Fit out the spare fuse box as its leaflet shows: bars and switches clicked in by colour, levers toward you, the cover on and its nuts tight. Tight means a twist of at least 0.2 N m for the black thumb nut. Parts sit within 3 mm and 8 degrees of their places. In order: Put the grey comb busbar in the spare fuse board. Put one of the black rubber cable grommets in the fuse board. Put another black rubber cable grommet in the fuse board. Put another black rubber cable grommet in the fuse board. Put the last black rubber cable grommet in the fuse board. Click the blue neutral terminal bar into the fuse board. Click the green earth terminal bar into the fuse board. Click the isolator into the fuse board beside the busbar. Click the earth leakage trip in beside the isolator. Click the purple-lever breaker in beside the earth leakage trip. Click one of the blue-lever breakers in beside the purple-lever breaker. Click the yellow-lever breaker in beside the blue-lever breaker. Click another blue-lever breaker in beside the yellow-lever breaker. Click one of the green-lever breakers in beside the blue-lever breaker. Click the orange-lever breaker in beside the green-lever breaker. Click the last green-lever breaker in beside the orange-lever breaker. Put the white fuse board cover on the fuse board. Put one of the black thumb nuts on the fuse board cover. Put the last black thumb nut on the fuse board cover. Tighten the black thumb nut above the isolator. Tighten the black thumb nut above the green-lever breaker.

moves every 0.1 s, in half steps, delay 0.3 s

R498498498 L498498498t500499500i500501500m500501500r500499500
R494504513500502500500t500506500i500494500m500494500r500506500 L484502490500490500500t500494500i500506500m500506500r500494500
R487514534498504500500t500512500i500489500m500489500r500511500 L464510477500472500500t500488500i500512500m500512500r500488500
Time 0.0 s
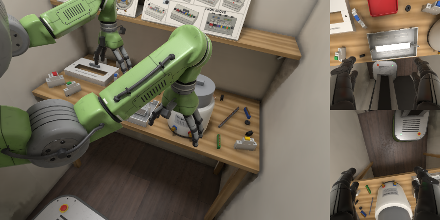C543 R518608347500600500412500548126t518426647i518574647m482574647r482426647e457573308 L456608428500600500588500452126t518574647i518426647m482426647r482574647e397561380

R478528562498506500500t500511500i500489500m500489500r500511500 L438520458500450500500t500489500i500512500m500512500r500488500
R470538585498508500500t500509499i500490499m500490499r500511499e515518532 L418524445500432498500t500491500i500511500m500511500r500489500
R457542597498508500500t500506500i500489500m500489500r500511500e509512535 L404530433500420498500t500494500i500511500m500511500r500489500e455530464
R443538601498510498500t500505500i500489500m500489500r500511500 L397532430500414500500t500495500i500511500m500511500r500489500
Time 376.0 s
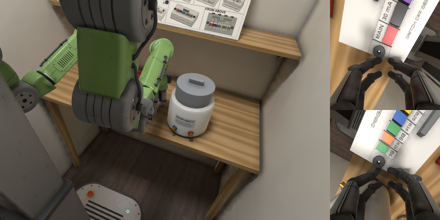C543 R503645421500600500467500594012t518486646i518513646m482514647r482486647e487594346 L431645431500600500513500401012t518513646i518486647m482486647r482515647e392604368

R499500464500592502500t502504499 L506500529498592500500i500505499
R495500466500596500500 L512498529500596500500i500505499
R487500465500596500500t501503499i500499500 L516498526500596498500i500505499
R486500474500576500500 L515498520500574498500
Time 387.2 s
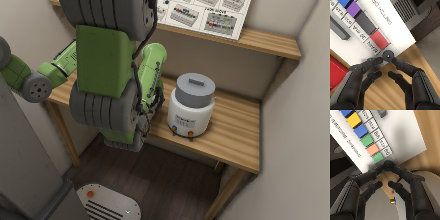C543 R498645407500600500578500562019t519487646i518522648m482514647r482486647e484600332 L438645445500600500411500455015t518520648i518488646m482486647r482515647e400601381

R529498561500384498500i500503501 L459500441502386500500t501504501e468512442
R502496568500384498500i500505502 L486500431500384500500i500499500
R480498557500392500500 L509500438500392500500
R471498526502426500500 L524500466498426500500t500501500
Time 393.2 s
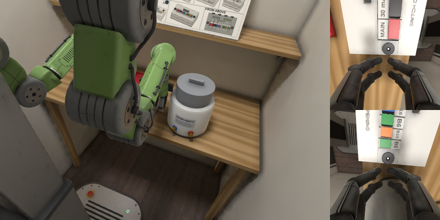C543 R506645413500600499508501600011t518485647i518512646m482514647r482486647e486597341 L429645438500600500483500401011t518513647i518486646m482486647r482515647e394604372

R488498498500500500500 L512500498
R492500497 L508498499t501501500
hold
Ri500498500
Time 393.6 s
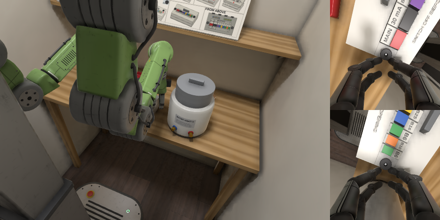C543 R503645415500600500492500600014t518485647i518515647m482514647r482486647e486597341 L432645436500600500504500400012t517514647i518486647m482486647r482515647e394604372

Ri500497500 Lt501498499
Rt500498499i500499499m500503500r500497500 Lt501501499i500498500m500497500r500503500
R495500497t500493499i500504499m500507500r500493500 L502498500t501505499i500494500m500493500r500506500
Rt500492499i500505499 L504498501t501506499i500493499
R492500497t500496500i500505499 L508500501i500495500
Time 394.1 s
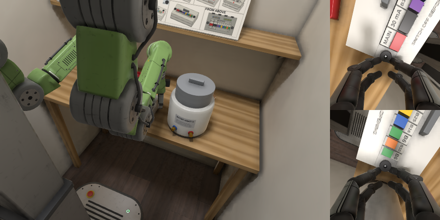C543 R502645415500600500492500600015t518485647i518516647m482514647r482486647e486597341 L432645436500600500504500400015t518516647i518485647m482486647r482515647e394604372

R490498497 L510500499t500501500i500498500
R490498497i500501501 L510498499
R492498497i500500501 L508498499t499499501i500501500
R494500497
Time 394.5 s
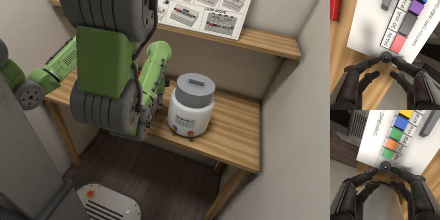C543 R501646415500600500492500600027t518478646i518521646m482520647r482480647e485597341 L434645436500600500504500400028t519522646i518478647m482479647r482520647e395604373

hold
hold
Ri500498499
Rt500502501i500496500m500497500r500503500 Lt500499500i500503500m500503500r500496500
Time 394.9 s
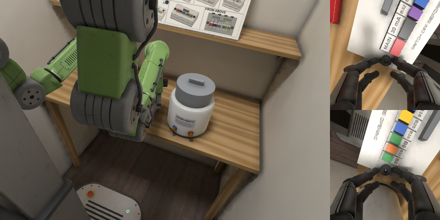C543 R500645415500600500492500600027t518479646i518522647m482521647r482479647e485597341 L435645436500600500504500400027t518522647i518479647m482479647r482521647e395604373

Rt500504501i500499500m500495500r500505500 Li500505500m500505500r500494500
Rt500505500m500495500r500505500 Li500505500m500505500
Rt500506500m500495500r500506500 Li500505500m500506500r500494500
Rt500502500m500495500r500506500 Li500500499m500506500r500494500
Rm500495500r500506500 Lm500506500r500494500
Rt500500499m500494500r500506500 Lm500506500r500494500
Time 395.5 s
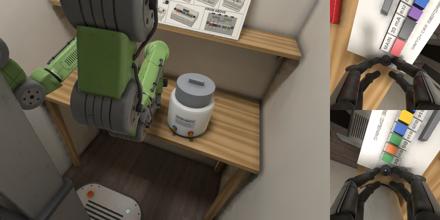C543 R500645415500600500492500600023t518482647i518522647m482516647r482484647e485597341 L435645436500600500504500400023t518522647i518482647m482483647r482515647e395604373

Rm500494500r500506500 Lm500506499r500494499
Rm500494499r500506499 Li500499500m500506499r500494499
Rm500494500r500505500 Lt500497499i500501500m500502499r500498499
Rt500513495i500482493m500485492r500515492 Lt500488496i500514496m500513494r500487494
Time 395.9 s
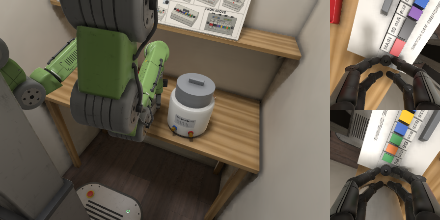C543 R500645415500600500492500600023t518483647i518522647m482511647r482490647e485597341 L435645436500600500504500400024t518521647i518482646m482490647r482509647e395604373

Rt500524489i500466484m500471481r500529481 Lt500483493i500521491m500520489r500480488
Rt500531483i500456474m500461469r500539469 Lt500484494i500520492r500481489
Rm500463471 Lt500484494i500520492m500519490r500481490
Li500520492m500520490r500480490
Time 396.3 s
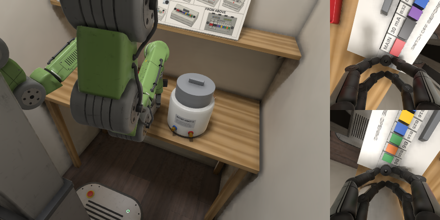C543 R500646415500600500492500600020t518484646i518521646m482506646r482495646e485597341 L435645436500600500504500400020t518520647i518483646m482494646r482505646e395604373

Rm500463472 Lt500483494i500521491m500521489r500479489
Lt500483493i500522490m500521488r500479488
Lt500482493i500523490m500522488r500478487
Lt500479491i500527487m500526485r500474484
Lt500479490i500528486m500527484r500473483
Lt500476488i500532483m500530480r500470479
Lt499473487i500535480m500533477r500466476
Lt499471484i500539476m500537473r500463472
Lt499470484i500540475m500538472r500462471
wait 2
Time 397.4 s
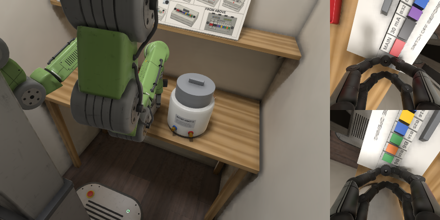C543 R500646415500600500492500600018t518486646i518520646m482505645r482496645e485597340 L435645436500600500504500400017t518518646i518484646m482495645r482504645e395604373

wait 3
R498496498
hold
hold
R497496496500516500500 L496498503500516500500
R497496494500532500500 L497498505500530500500
R497496492500540500500 L497498506500538500500
R495496493500540500500 L497498506500540500500
R493496493500540500500e499498494 L495498507500540500500
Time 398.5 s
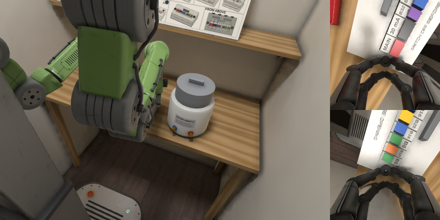C543 R500646415500600500499500600018t518485646i518520646m482505645r482496645e485597340 L436645436500600500496500400017t518518646i518485645m482495645r482504645e396604374

R491496493500536502500e499498496 L495498507502536500500
R492496497500524502500e500500498 L493498505502524500500
R494496499t502529483i499459475
Ri499459476 L492498503
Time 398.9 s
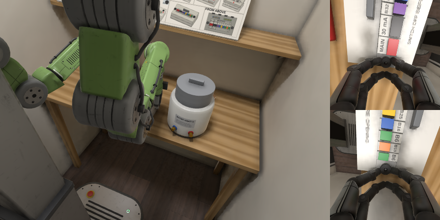C543 R500646413501600500527500596016t517486646i518518646m482505645r482496645e485597339 L436645437500600499470499405016t519518646i518486645m482495645r482504645e396603375

Ri499459476
R492496501500504500500i498459476
R490496499500516500500i498459476
R488496498500530500500i498460476
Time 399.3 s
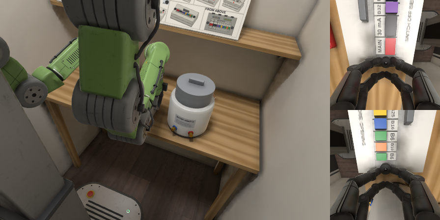C543 R500646413500600500533500594016t518486646i518518646m482505645r482496645e485597339 L436645437500600500464500407015t520518646i518486645m482495645r482504645e396603375

R488496498500538500500i498459475
R490496497500538500500i498459475 Li501537476
R492496499502524500500i498459475
Ri498459475
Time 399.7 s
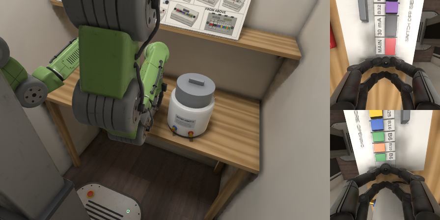C543 R500646412500600500546500589016t518486646i518518646m482505645r482496645e485598338 L436645437500600500464500407015t520518646i518486645m482495645r482504645e396603375

Ri498459476 Li501537476
R496496501500502502500i498459475 Li501537476
Ri498459475 Li502537476
Ri498459475 Li502537476
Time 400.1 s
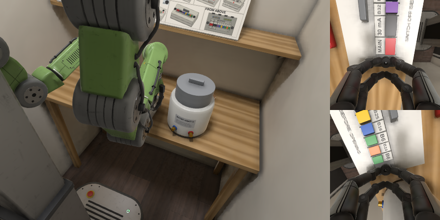C543 R499646412501600500557500582016t518486646i518518646m482505645r482496645e485598338 L436645437500600500464500407015t520517646i518486645m482495645r482504645e396603375

R494496501500504500500i498459475 Li502537476
R494496499500518500500i498459475 Li502537476
R494496497500532500500i498459475 Li502537476
R494496499500526500500i498459475 Li502537476
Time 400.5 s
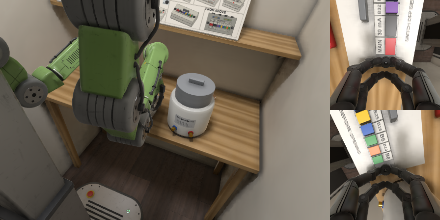C543 R499646412500600500558500582016t518486646i518518646m482505645r482496645e485598338 L436645437500600500464500407015t520518646i518486645m482495645r482504645e396603375

Ri498459475 Li502537476
Ri498459476 Li502537476
Ri498459476 Li502537476
Ri498459475 L496500501500500500500i503537476
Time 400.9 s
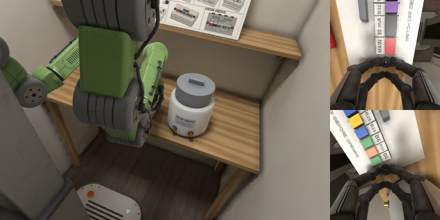C543 R498646411500600500569501572016t518485646i518518646m482505645r482496645e485599338 L436645437500600500464500407016t520518646i518486645m482495645r482504645e396603375

Ri498459475 Li503537476
Ri498459475 Li503537476
Ri498459475 Li503537476
R496496501502502500500i497459476 L498500498500500500500i503537476
Ri497459476 Li503537476
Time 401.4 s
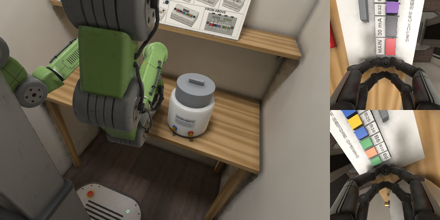C543 R498646412500600500569501572016t518486646i518518646m482505645r482496645e485599338 L436645437500600500464500407015t520517646i518486645m482495645r482504645e396603375

Ri500459475r500537471 Lm500537472r500463471
Rm500464472r500536471 Lm500536472r500464471
Rm500465472 L498500498500500500500m500535472r500465471
Rm500466472r500535471
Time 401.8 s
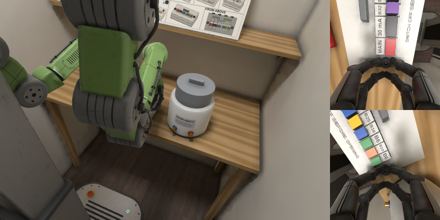C543 R498646412500600500570500572016t518486646i518518646m482505645r482496645e485599337 L437646437500600500465500406015t519517646i518486645m482495645r482504645e396603375

Rr500534471 Lm500534472r500466471
Rm500467472r500533472 Lm500533472r500467472
Rm500468473r500532473 Lm500532473r500468472
Rt501517492i500475489m500483488r500517488 Lt499483493i500523489m500517488r500483488
Rt500502499i500497499m500504500r500496500 Lt500498499i500503499m500496500r500504500
Rt500499500i500501500m500507502r500493502 Lt500501500i500499500m500493502r500507502
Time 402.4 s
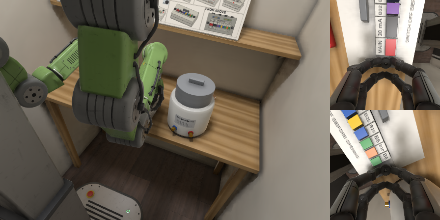C543 R498646412500600500570500572016t518486646i518518646m482505643r482496643e485599337 L437646437500600499466500406015t519517646i518486645m482495643r482504643e396603375

R498498500t500499500i500501500m500508502r500492502 Lt500501500i500499500m500492502r500508502
Rt500499499i500501499 Lt500501500i500499500
Rt500498500i500502500 Lt500502500i500499500
Rt501495500i500505500m500508501r500492501 Lt500503499i500497499
Rt501494500m500509501r500490501 Lt500503499m500501500r500499500
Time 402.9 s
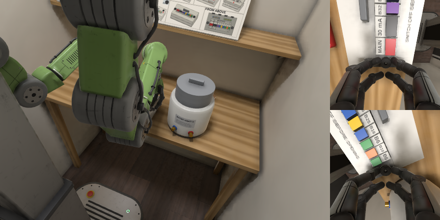C543 R498645412500600500570500571022t517483646i518521647m482512644r482489644e485599338 L436646437500600499465500406020t519519646i518483646m482488644r482511644e396603375

Rt501497500i500502500m500508501r500491501 Lt500502500i500498500m500500501r500499500
Rt500501500i500498500m500504501r500495501 Lt500500501i500499501m500493501r500507501
Ri500496500 Lt499498501r500509502
Li500499501m500493501
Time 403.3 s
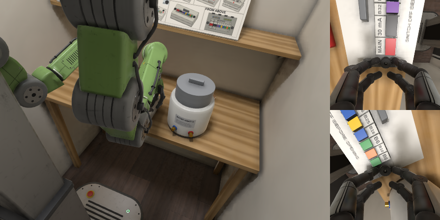C543 R498645412500600500570500571031t518478646i518525646m482520645r482481646e485599338 L436646437500600499465499406026t519523645i518481645m482486645r482512645e396603375

Lr500505501
Rr500501500
Rm500499500 Lr500501500
hold
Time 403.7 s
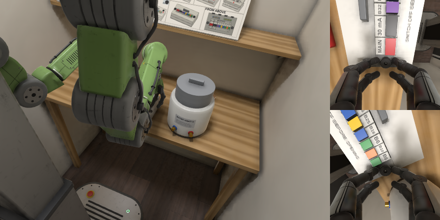C543 R498645412500600500570500571026t518479646i518522646m482522646r482477646e485599337 L436646437500600499465499406025t518521646i518480646m482480646r482520646e396603375

Rr500501500 Lm500500501
R500500498
Lm500501500
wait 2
R504498501500468500500 L494496499502488500500
R507498505500436500500 L490496499502474500500
R507498507500422498500 L490496497500466500500
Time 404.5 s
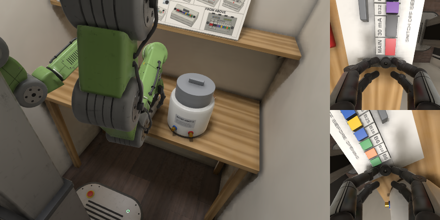C543 R498645412500600500570500571025t518479646i518521646m482522646r482479646e485599337 L436646437500600499465499406026t518521646i518479646m482479646r482521646e396603375

R505500509500422498500 L495498495500462500500
R501500510500422500500 L497500494500460500500
R499500510500426500500 L499500494500464500500
R499498506500452500500 L499498494500476500500
